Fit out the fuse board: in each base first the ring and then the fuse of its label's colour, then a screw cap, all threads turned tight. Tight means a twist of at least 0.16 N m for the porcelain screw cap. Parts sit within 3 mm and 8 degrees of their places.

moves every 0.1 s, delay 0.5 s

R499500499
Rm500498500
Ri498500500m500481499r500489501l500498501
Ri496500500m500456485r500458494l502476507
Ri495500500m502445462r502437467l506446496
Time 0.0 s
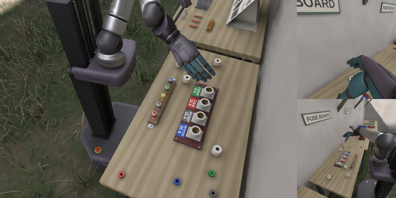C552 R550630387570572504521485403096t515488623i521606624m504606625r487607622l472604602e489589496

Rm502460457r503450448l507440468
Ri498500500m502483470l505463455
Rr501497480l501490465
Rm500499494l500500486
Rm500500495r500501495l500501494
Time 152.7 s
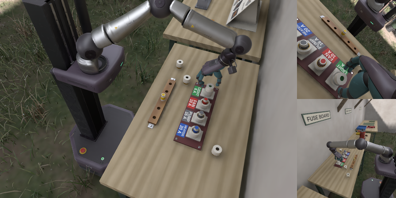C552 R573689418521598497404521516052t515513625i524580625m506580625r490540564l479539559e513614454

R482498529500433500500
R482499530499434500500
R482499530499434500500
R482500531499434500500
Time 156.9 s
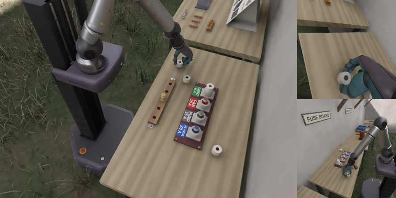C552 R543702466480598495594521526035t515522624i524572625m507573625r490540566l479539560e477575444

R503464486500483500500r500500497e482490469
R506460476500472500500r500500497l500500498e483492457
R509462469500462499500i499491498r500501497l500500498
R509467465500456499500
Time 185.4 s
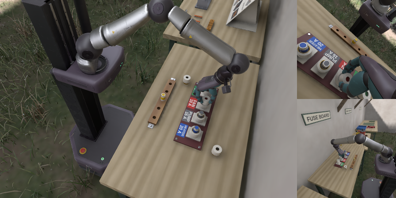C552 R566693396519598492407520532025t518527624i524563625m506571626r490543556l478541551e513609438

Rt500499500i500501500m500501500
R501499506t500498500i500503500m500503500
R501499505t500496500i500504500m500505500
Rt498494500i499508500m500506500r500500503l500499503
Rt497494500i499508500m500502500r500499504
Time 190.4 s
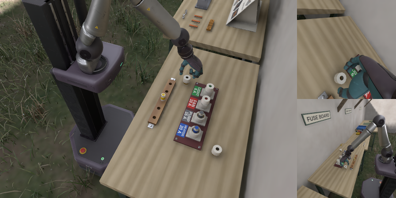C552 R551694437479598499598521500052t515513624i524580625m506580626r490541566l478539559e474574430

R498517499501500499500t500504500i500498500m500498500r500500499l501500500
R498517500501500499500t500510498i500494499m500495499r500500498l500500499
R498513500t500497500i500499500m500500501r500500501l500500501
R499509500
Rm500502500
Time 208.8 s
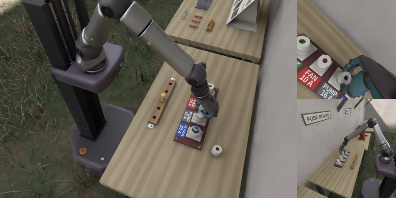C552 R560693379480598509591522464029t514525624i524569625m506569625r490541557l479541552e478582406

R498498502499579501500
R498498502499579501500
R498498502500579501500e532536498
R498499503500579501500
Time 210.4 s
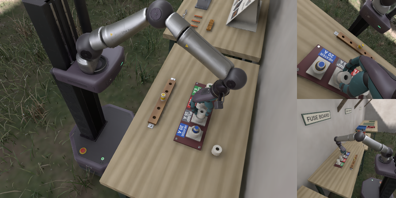C552 R560693379518598490414521547029t515525624i524570625m506569625r490543555l478541551e512609428

hold
R498498500500496500500t502514497i499493498m500494498
R498498500500491500500t500503500i500498500m500499500
R498498499500479500500t500499500i500502500m500502500
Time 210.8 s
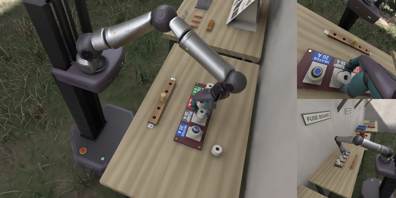C552 R560693379516598487424520561029t516525624i524570625m506569625r490543555l478541551e516616433

R498499499500466499500t500497500i500504500m500504500
R498499498500450499500t500494500i500506500m500506500r500499501l500500501
R499499498500436500500t499494500i500504500m500506500r500498504l500499503
R499499497499427500500t499497500m500503500e493486533
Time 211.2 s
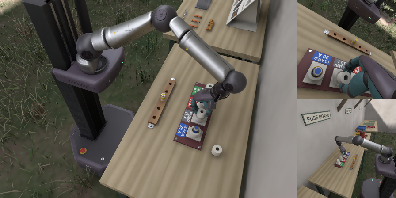C552 R560693379516598487423520560030t516525624i524570625m506569625r490543555l478541551e516616433

R499499498499423501500r500499506l501498505
R499499498499422501500l500500504
R500499498499421501500r500500502l500500503
R500499498500421500500r500500502l500500502
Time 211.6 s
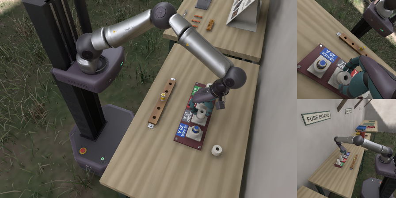C552 R560693379521598494406521528040t516520625i524575626m506574625r490543556l478541551e516615436

R501499498500421500500r500500502
R501499499499421500500
R501499499499421500500r500500502l501500501
R501500500499421500500
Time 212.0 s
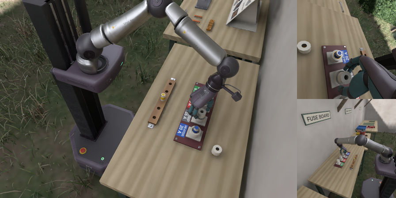C552 R560693379519598511415521452043t515518625i524576625m506576625r490541563l478540557e512609446

R501499500499421499500r500499501
R501499501499422499500
R501498501500423498500l500499501
R501497501500425498500
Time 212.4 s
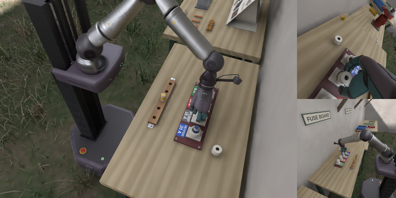C552 R560693379504598522480522405043t515518625i524576625m506576625r490541564l478540558e503597449

R501497501500425498500
R501496501500424498500
R501496501500423498500
R500496501501422498500
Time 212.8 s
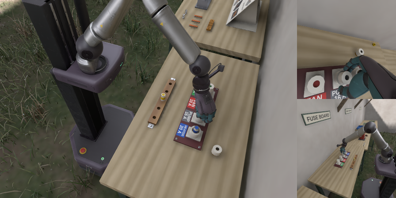C552 R559693379486597518558523422043t515518625i524576625m506576625r490540566l479540559e492585435

R499497501502422498500
R498497501502421499500e500535450
R497498501502421499500
R497498501501421500500
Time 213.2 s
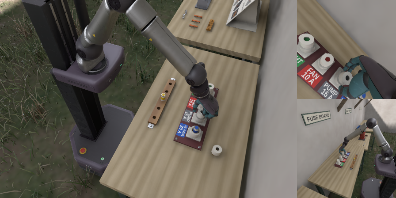C552 R559693380477597502597523488043t515518625i524576625m506576625r490540566l479539560e481582410

R496499501501421500500
R496499500501422500500
R496500500501422500500
R496500499501422501500
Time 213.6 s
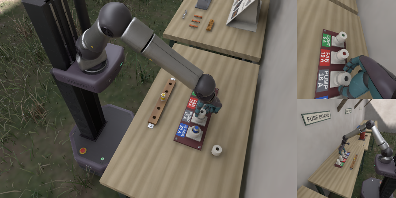C552 R560693380484597485573522564043t515518625i524576625m506576625r490540566l479539560e477590390

R497500499500421501500
R497500499500421501500
R498499499500422501500
R498499499500433501500
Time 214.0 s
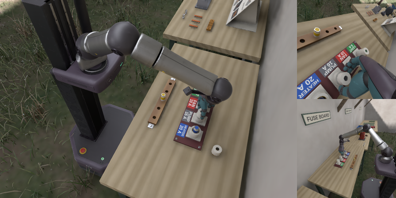C552 R560692379501598478500522598043t515518625i524576625m506576625r490540566l479539560e483601383

R498500500500448501500e502514491
R499500500500464501500e494526476
R499499499500480500500
hold
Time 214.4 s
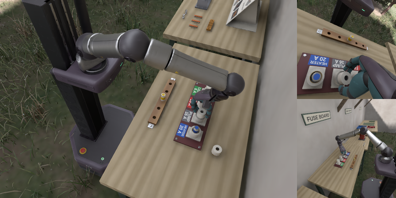C552 R559693379515598484434522572043t515518625i524576625m506576625r490540566l479539560e491608384

hold
hold
hold
R499500501500503500500t500504500i500496500m500497500
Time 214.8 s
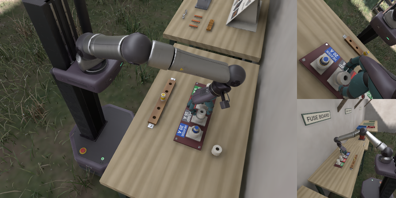C552 R559693380520598497403520516043t515518625i524576625m506576625r490540566l479539560e492611383

R499500501500509500500t500506500i500490500m500490500
R499500501500521500500i500495500m500495500
R500499501500535500500t500505500i500494500m500495500e498507494
R500499501500552500500t501504499i500497499m500498499
R501500502500565500500t502511497i499493498m500494498r500501498l500501498
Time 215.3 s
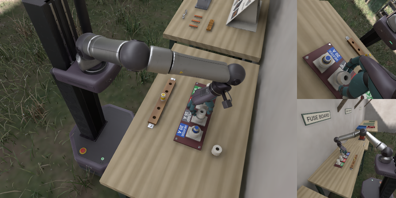C552 R559692379521598498403521511043t515518625i524576625m506576625r490540566l479539560e491615379

R501500502500575500500t503519495i498490498m500490497r500500497l501500497
R501499502500579500500t503521494i498489497m499489496r500500497l501501497
R501499501500581499500i498488497r500500497l501501497
R501499500500581499500i499489497r500500497e465476491
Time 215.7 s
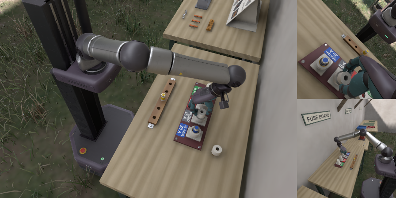C552 R559693379520598494406521528033t514522625i524570626m506570625r490540566l479539560e491615379

R502499500500582499500r500500497l500500498
R501499499500582499500r500500497l500500498
R501498499500582499500
R500499499500581499500m500491497r500501497l500501498
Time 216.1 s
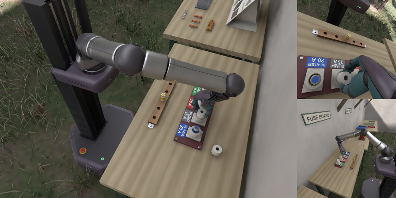C552 R560693379511598482448521583030t514524624i524569625m506568625r490540563l479539557e487615375

R500499499500581499500
R499499499500581499500
R499499498500580499500t505521494r499501499l500501499
R498499498499579499500
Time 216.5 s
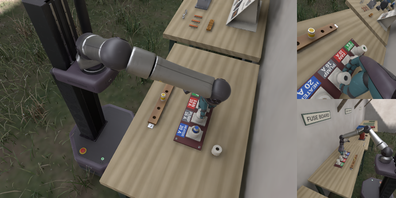C552 R560693379493598479530522593030t514524624i524568625m506568625r490540560l479540554e476606374

R498499499499578500500
R497498499499578500500r500502499l500500499
R497498500499579500500
R497498500499580500500
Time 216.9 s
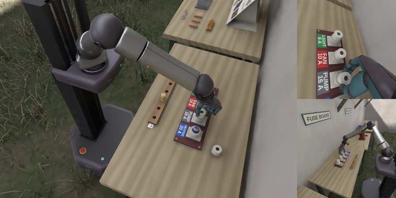C552 R560693379480598492590522537029t513524624i524568625m506568625r490541557l479541552e472592384

R497498500499580500500e540515568
R497498501499581500500
R497498501499581501500
R498498502499581501500
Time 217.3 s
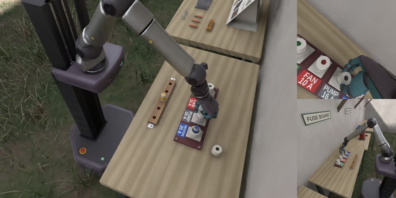C552 R560693379479598508592522467029t514524624i524568625m506568625r490542556l478542552e480582408

R498498502499581501500
R498498503499581501500
R498498503500575501500
R499498503500568501500
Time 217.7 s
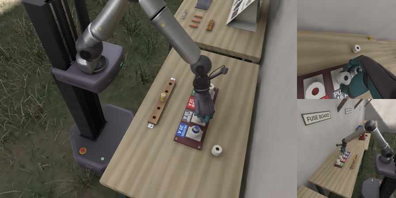C552 R559693379495597522525522406030t514524624i524569625m506569625r490543556l478542551e491584430

R499498502501562500500
R499498502501560500500t507520495i498488497m500489497
R499498503501558500500
R499499503501556500500
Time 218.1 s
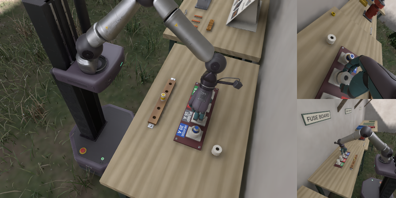C552 R559694379513598517444521420030t514524624i524569625m506569625r490543556l478542551e502595439

R499499503501552500500t510519495i497489497m499487495
R499499503501547499500
R499499503501541499500t513519495
R499500500500536499500e510517502
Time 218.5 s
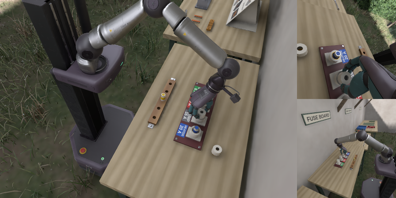C552 R560693379521598504405521476029t512525624i525568625m506570625r490543556l478542551e509604436

R499499499500528499500t514520495i497487497m500492498e516527515
hold
R498499496500509499500t515520494i497487496m500496499
Rt515518495m500498499
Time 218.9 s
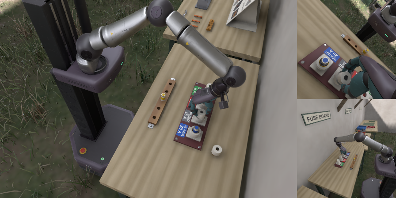C552 R560693380519598493407521530028t510526624i525568625m506568625r490543556l478542551e512608430

Rt514515496i497489497m500499500
Rt513514496
Ri498488497m500499500
R496499495499501500500t508508499i499493499
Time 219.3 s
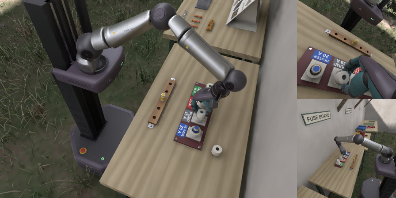C552 R560693381516598487421521558024t510527624i524569626m506563624r490543556l478542551e515614433

R496498495t501501500i500499500m500500499
Rt500498500i500502500m500502500
Rt501496500i500504500m500504500
Rt503492500i500507499m500508500r500499502l500499501
Rt505492501i500506500m501510501r500498504l500499504
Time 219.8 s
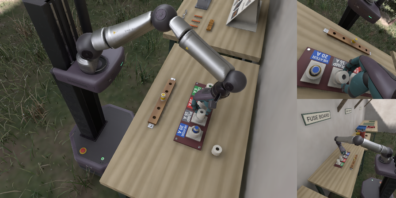C552 R560693381517598487423521561025t510527624i524570625m506564624r490543556l478542551e516615433

Rt504495501i500501500m501509501r500496505l500499503
Rt503499500m501504501r500498506l501499505
R498499500m500500501r500500504
R498494499500499500500t501496500i500504500m500503500r500501503l500500503
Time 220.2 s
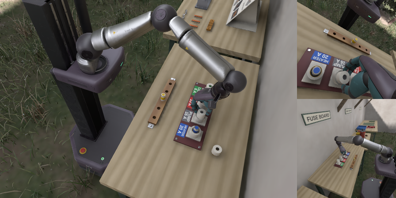C552 R560693380516598487424521561032t509524624i524573626m505568624r490543556l478542551e516615433

R498483498500497500500r500500502l500500502
R500473494500487500500r500500502
R502467486500470500500
R504468478500453500500r500500501l501500501e498497499
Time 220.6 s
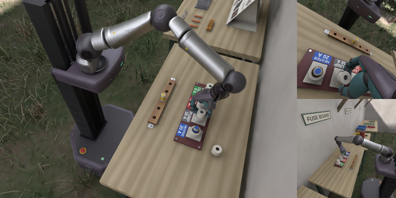C552 R560693379516598486424521561044t514517624i524576625m506577625r490540561l478540555e516615433

R505474473500442500500
R506480471500437500500
R506486471500436500500l500499501
R506490471500435501500
